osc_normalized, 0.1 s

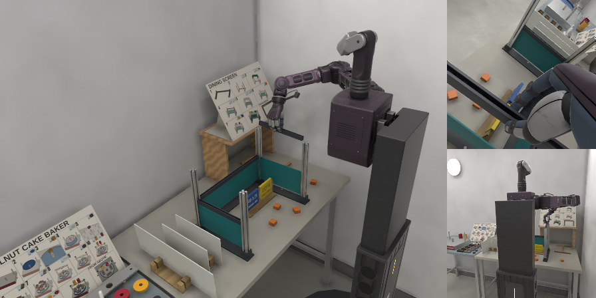R 452 -143 358, -14 -12 -98, -7 99 -12, 9, tips 13 28 105, 18 49 106, 4 49 105, -10 48 102, -23 46 92. Base. Camera -403 1174 1157, 59 -64 -50, -76 -65 -7

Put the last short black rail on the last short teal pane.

[-0.023, 0.000, -0.027, 0.000, 0.000, 0.000, 1.00, -0.001, -0.007, 0.006, -0.005, -0.008, -0.002, 0.004, 0.007, 0.005, 0.000, 0.000, 0.000, 0.000, 0.000, 0.000, 0.000, 0.000, 0.000]
